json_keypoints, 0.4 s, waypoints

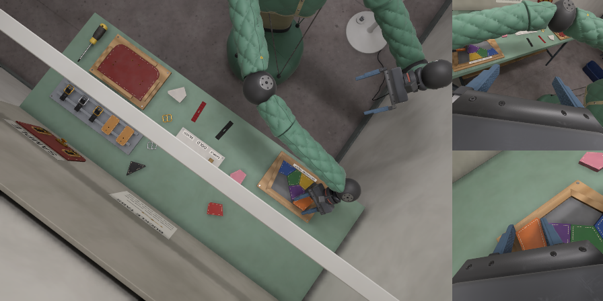R 1005 156 49, 42 -63 -65, -83 -56 0, 53. L 589 263 294, 26 -80 -54, -93 -35 7, 110. Base. Camera 908 -179 1259, -8 0 -100, -12 99 1
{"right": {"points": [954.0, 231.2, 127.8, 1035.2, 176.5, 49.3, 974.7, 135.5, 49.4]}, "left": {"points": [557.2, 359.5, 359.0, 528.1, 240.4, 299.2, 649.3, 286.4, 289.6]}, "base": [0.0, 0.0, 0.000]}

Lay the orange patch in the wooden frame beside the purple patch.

{"right": {"points": [953.8, 231.1, 125.8, 1031.9, 174.4, 47.4, 977.9, 137.7, 47.3]}, "left": {"points": [557.2, 360.6, 359.1, 528.2, 241.4, 299.2, 649.4, 287.5, 289.8]}, "base": [-0.2, 0.2, 0.000]}
